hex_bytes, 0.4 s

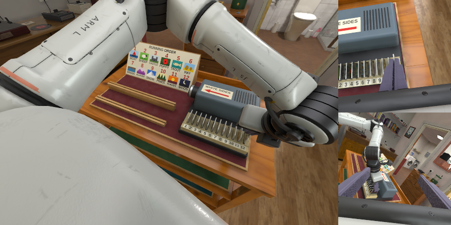R 372 110 19, -49 7 87, 78 -41 47, 128. L 254 360 241, 23 85 47, 90 0 -43, 1. Base. Head 39 49. Camera 466, 0 75 66, 100 0 0

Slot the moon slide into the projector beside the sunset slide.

8008008008008008000007897FE8C5800800800FFF800800800800800
